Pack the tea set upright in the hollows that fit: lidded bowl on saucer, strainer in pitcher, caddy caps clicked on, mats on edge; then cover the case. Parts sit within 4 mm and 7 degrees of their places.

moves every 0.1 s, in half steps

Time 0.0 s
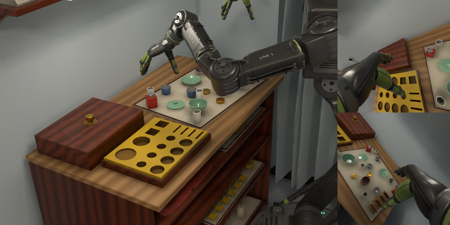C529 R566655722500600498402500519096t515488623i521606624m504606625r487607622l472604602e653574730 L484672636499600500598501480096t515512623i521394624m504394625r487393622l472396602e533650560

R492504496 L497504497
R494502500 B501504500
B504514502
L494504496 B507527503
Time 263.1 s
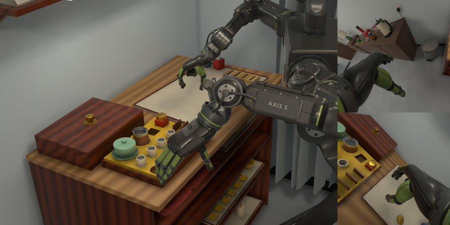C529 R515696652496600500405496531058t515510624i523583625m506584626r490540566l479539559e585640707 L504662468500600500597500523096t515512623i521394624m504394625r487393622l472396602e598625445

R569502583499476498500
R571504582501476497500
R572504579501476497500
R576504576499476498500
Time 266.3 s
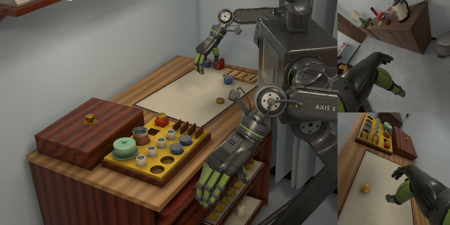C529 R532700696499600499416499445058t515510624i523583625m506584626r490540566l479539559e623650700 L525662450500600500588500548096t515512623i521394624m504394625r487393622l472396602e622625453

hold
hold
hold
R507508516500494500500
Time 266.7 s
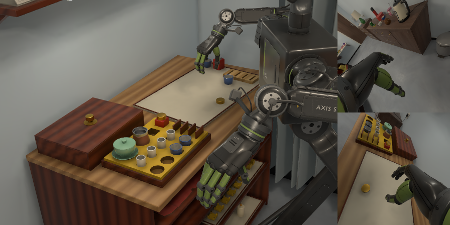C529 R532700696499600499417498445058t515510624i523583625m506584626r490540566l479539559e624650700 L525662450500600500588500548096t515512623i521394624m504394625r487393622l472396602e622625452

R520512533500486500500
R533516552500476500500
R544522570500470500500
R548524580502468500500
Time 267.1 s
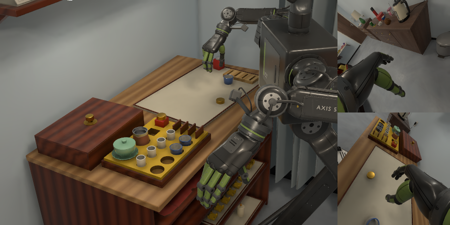C529 R541703709499600499429498430058t515510624i523583625m506584626r490540566l479539559e624652700 L525662450500600500588500548096t515512623i521394624m504394625r487393622l472396602e622625452

R548524580502466500500
R546524576502466498500
R544524572502468498500
R533526556502472500500
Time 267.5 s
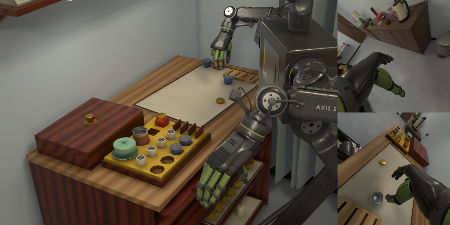C529 R550707725499600499446498416058t515510624i523583625m506584626r490540566l479539559e618652703 L525662450500600500588500548096t515512623i521394624m504394625r487393622l472396602e621625452

R524530539500476500500
R515536527502486498500
R509542520
R504538510
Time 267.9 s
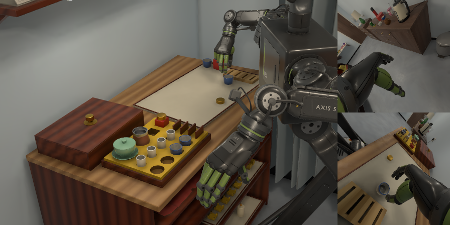C529 R555716732499600499455499410058t515510624i523583625m506584626r490540566l479539559e613654705 L525662450500600500588500548096t515512623i521394624m504394625r487393622l472396602e621625452

R500528502
R498516500
hold
hold
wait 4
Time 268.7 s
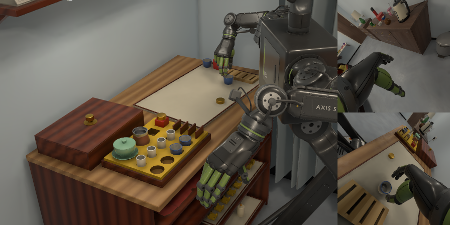C529 R555719732499600500455499411058t515510624i523583625m506584626r490540566l479539559e612654706 L525662450500600500588500548096t515512623i521394624m504394625r487393622l472396602e622625452

R496504496
hold
R498502498
hold
hold
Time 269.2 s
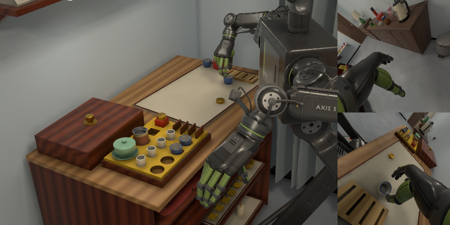C529 R554719732499600500455499411058t515510624i523583625m506584626r490540566l479539559e612655706 L525662450500600500588500548096t515512623i521394624m504394625r487393622l472396602e622625452

R502514500
R506528500498500500500
R504534500
R500534500t500506500i500495500m500495500
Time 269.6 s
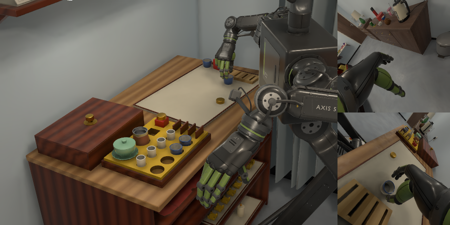C529 R555723732499600499455498411058t515510624i523583625m506584626r490540566l479539559e612656706 L525662450500600500588500548096t515512623i521394624m504394625r487393622l472396602e622625452

R500528500
R500520500t500506500i500495500m500494500
R498512500t500504500i500495500m500494500
Rt500504500i500495500m500494500
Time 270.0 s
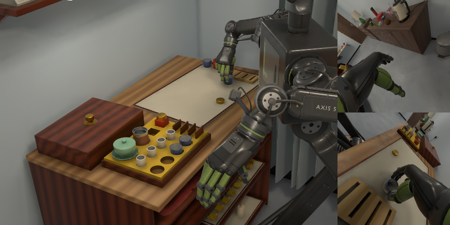C529 R556728732499600498455498411045t515517624i523577625m506576626r490540566l479539559e611658706 L525662450500600500588500548096t515512623i521394624m504394625r487393622l472396602e622625452

R498502498i500495500m500494500
Rt500499500i500495500m500494500
Rt500501500i500499500m500499499
Rt501508499i500499499m500498498r500500499l500500499
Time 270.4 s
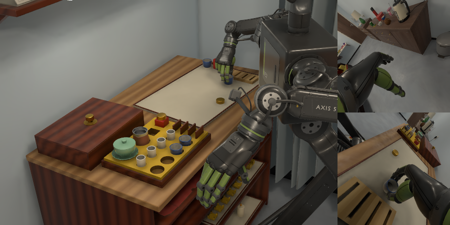C529 R556728732499600499455498411041t515516624i523572626m506571626r490540566l479539559e611658706 L525662450500600500588500548096t515512623i521394624m504394625r487393622l472396602e622625452

Rt501515498i500497499m500496498r500500497l500500497
Rt501516497i500494499m500494498
R498498500t501514497m500493498r500500497l501500497
R498480500i499492499m500492498r500500497
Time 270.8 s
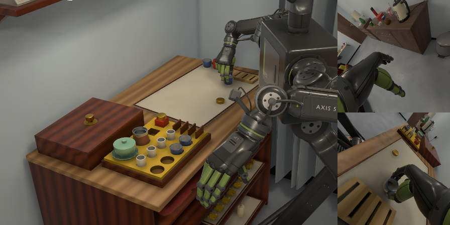C529 R556728732499600499455498411038t515520624i524573625m506572625r490540563l479539557e611658706 L525662450500600500588500548096t515512623i521394624m504394625r487393622l472396602e622625452

R498460498l501501498
R498436498r500500497l500500498e516482497
R494418494
R477428483500502500500t500514498r500501497l500500498
